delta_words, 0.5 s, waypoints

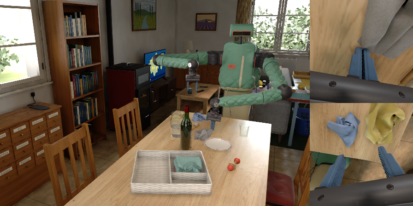R 316 538 2129, 0 100 0, -100 0 0, 61. L 453 797 1887, -6 100 2, -95 -6 32, 2. Base. Camera 811, 0 30 95, 100 0 0

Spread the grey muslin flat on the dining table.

R right 0 L left 3 away 1 tipaway 0 open 3 B500501500
